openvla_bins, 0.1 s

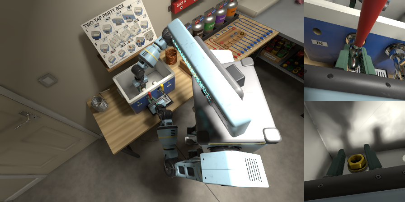R -80 -100 1136, 7 50 86, 85 -49 21, 42. L -6 -12 1055, -45 -48 75, 82 -55 13, 23. Base. Camera 1079, -16 -46 -87

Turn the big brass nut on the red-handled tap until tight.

127 129 127 115 111 140 98 128 128 128 128 128 128 1 128 128 128
